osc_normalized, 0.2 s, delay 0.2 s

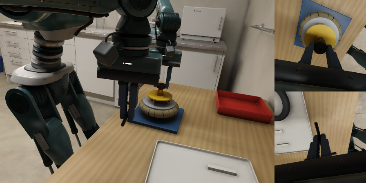R 397 -400 182, 0 0 -100, -100 1 0, 6. L 451 -78 136, 0 -1 -100, -100 5 0, 31. Base. Camera 463 -737 371, -14 91 -38, 98 17 6

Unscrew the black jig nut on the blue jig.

[0.000, 0.000, 0.000, 0.000, 0.000, 0.000, 1.00, 0.001, -0.004, 0.004, 0.002, -0.004, -0.023, 0.18, 0.000, 0.000, 0.000]
